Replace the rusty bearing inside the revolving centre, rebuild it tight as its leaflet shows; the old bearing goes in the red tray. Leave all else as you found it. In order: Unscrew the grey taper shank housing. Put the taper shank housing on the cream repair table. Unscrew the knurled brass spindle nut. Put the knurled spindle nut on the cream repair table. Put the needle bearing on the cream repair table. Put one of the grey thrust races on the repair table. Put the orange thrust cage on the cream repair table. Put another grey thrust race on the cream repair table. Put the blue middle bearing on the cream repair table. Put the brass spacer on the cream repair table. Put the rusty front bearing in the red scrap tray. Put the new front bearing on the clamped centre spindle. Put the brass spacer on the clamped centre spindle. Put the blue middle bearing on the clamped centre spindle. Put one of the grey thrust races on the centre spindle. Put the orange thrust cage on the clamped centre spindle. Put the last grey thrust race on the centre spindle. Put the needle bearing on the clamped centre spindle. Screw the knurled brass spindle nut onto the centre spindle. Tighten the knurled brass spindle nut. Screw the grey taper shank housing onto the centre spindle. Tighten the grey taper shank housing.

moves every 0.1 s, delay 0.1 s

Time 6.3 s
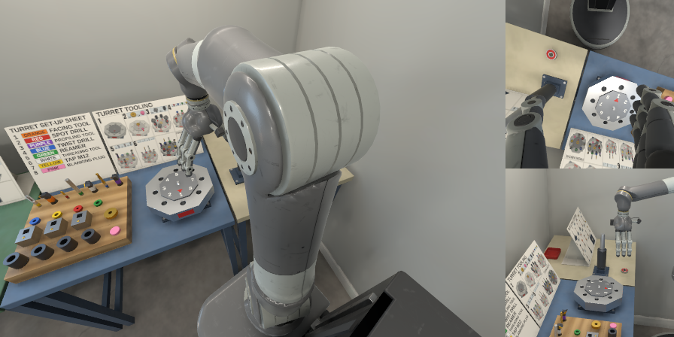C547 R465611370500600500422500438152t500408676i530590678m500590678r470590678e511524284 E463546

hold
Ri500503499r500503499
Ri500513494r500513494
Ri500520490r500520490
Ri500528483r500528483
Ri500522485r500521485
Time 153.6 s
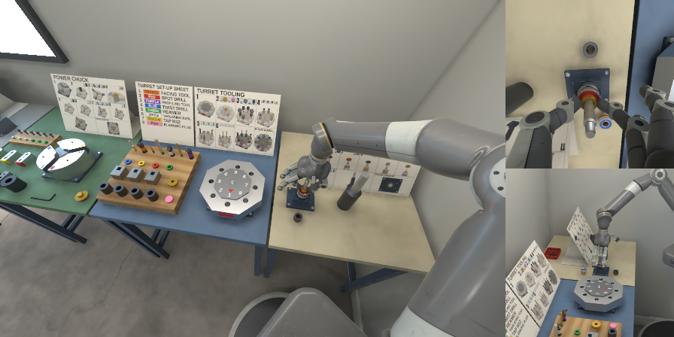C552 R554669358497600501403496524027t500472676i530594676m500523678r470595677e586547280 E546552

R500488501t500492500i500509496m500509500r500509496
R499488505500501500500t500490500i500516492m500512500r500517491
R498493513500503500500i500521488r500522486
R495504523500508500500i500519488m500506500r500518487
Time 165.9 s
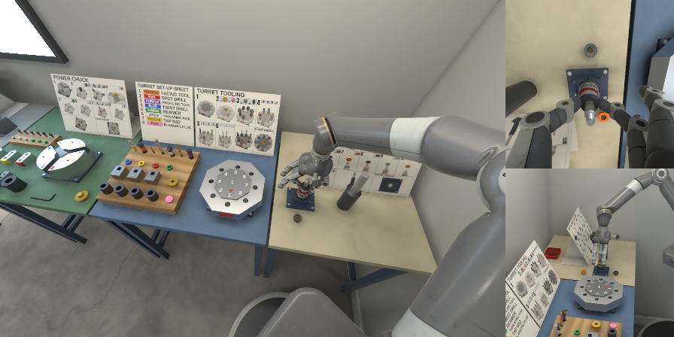C552 R554665358496600500403496524028t500473676i530594676m500524678r470595677e586545278 E546552

hold
Rt500506498m500491497
R500499499t500502499m500497499
R500498499t500499500m500501500
R500497500t500498500m500502500
R500492500t500497500m500503500
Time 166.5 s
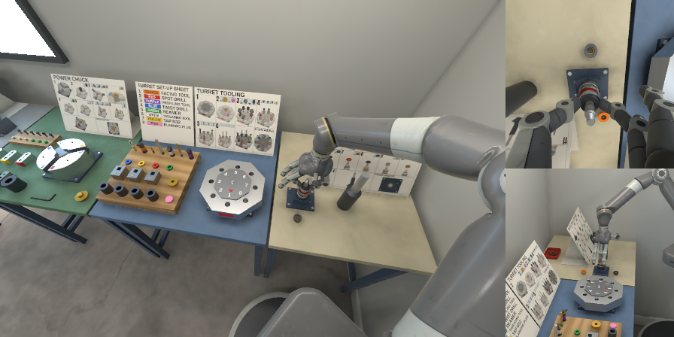C552 R554664358496600500403496524030t500472676i530594676m500525678r470595677e586545277 E546552

R500488501500501500500t500496500m500504500
R498487506t500492500i500515492m500508500r500515492
R497490514500503500500i500520489r500520488
R494498524500508500500i500520488m500505500r500521487
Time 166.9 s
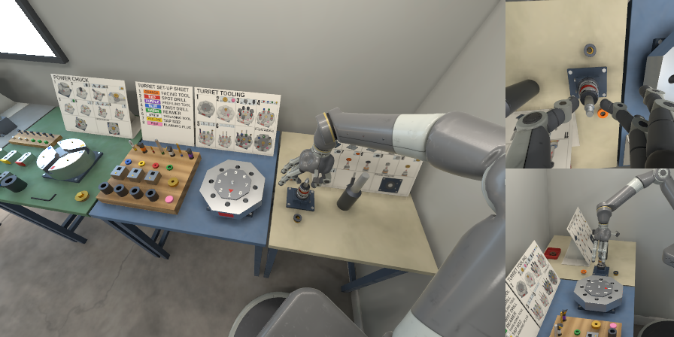C552 R554659360496600501403496525042t500466676i530601673m500532678r470602673e585545278 E546552

R492505532500513499500t500497500i500517488r500515489
R491511538500516499500i500512491r500511492
R490516539501516500500r500507494
R492524534501514500500i500503497
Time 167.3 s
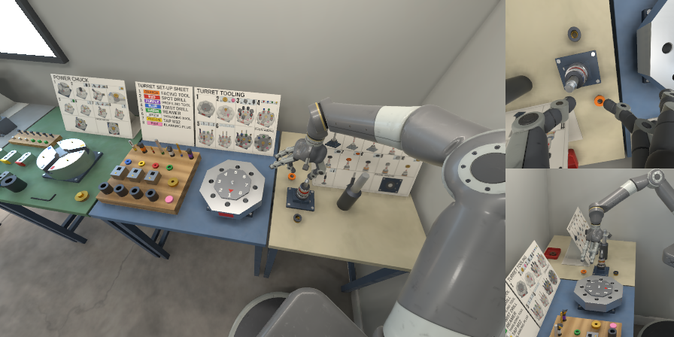C552 R551661372497600501409497542049t500463676i530621660m500535678r470620661e581551287 E546552

R494531527501511500500i500501499
R496537519501506500500e499527522
R498538511501502500500e502525517
R499530505
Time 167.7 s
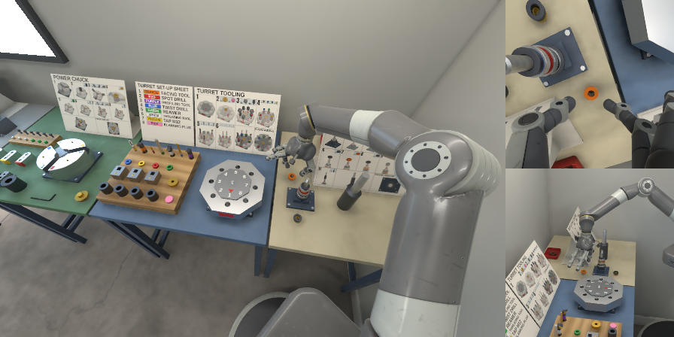C552 R547674384497600501417497556049t500463676i530624657m500535678r470624657e578563299 E546552

R499519502
R500508500
hold
hold
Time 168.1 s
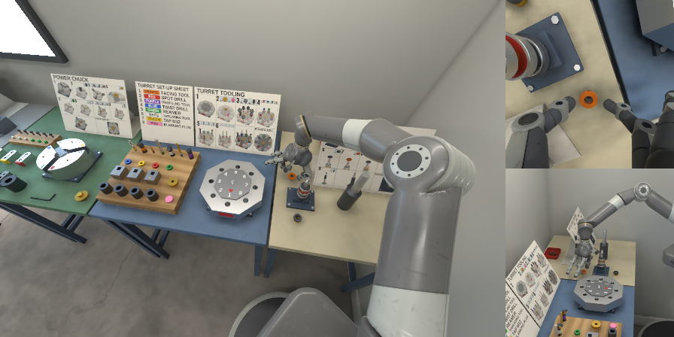C552 R547683386497600502417497556049t500463676i530625657m500535678r470624657e578569302 E546552

hold
R500506500t500504500m500496500
R500511500t500505500m500495500
R500511500t500505500
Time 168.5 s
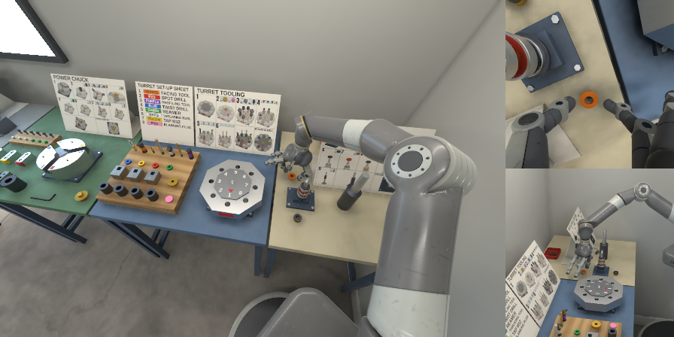C552 R547685386497600502417497556046t500464676i530625657m500533678r470624657e578570303 E546552

R500507500t500505500m500495500
Rt500505500m500495500
Rt500505500
R500500500t500505500m500495500
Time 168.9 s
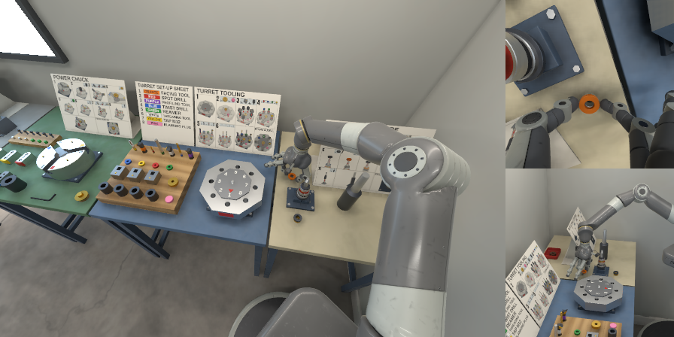C552 R547688386497600502417497556036t500469676i530625657m500528678r470624657e578571303 E546552

Rt500501499m500498499
Rt500504499i500497503m500492498r500497503
R500499499t500507498i500493506m500488496r500493506
R500492499t500508497i500493506m500487496r500493506
R500482500t500509497i500492506m500487496r500492506
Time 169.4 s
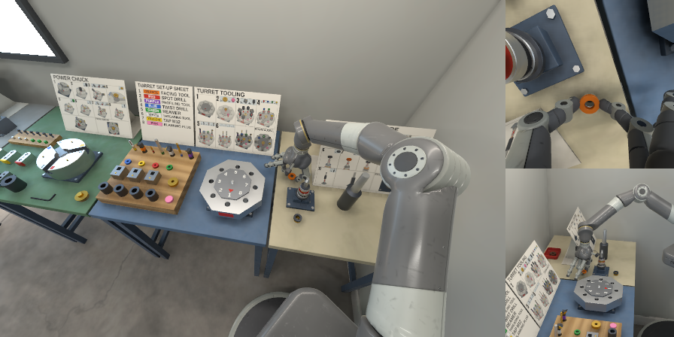C552 R547688386497600502417497556032t500471676i530622659m500526678r470622660e578570303 E546552

R500468498i500492506r500492506
R501458495i500492506r500492506
R502451490500499500500i500492505r500492505
R504451485500497500500i500492505r500492505
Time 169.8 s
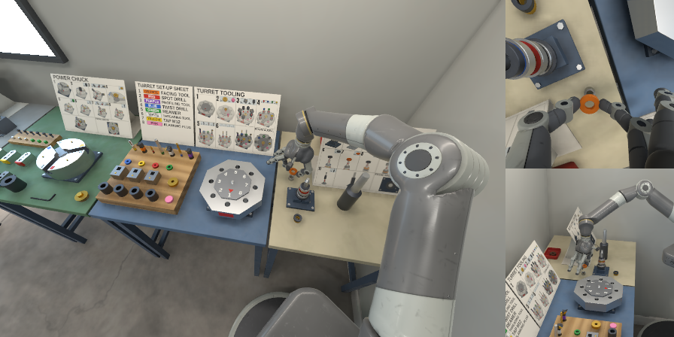C552 R547675385497600502417496556031t500472675i530612667m500526678r470612667e578563299 E546552

R506456477499492500500i500493504r500494504
R508461469499486500500i500493504r500493504
R509468462499484500500e511471464
R509475458499484500500i500495503r500498501
